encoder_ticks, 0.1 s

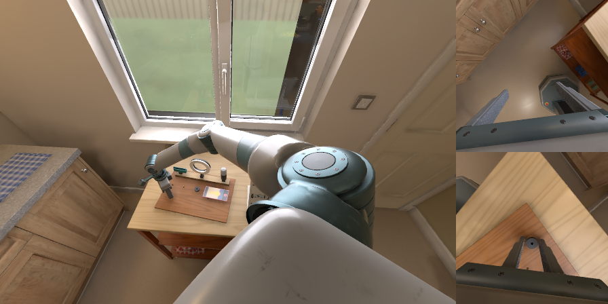R joints 62 25 -100 60 76 -59 -31, 661 -224 824, 0 0 -100, 95 -30 0, 40. L joints 40 59 -52 124 67 -97 55, 463 333 1055, 0 0 -100, 0 -100 0, 128. Torso joints 945. Base. Head -51 47. Camera 107 -61 1670, 43 -53 -73, -78 -63 0
2752,2329,910,2730,2918,1379,1697,40,2505,2714,1458,3458,2805,942,2678,128,945,0,0,2048,1467,2579

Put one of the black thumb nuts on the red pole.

2751,2329,913,2727,2924,1377,1690,0,2505,2714,1458,3457,2805,942,2678,128,945,0,0,2048,1468,2579
